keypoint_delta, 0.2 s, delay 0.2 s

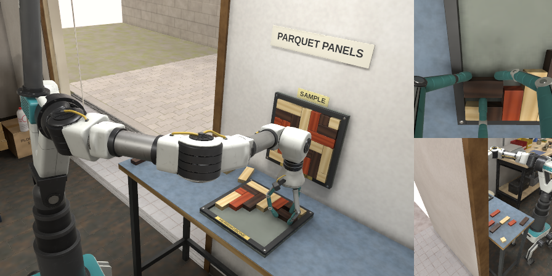R 304 770 947, 5 100 5, -26 -3 97, 48, tips 0 -29 199, 25 15 199, -29 16 200. Base. Camera 797, 2 46 89, 100 -5 0

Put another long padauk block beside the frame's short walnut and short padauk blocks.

R499497499529501521524489532t500495500i504502500m499500499 B500500500
